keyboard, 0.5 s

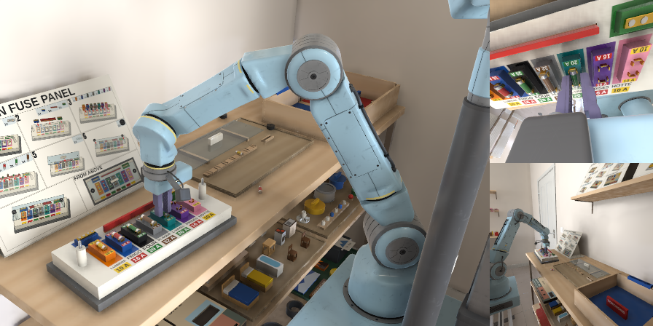R -151 598 899, -1 100 0, 63 0 77, 13. Base. Camera 677, 2 47 88, 100 -5 0

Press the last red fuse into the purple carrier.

> d6 r66 w5 q1 z20
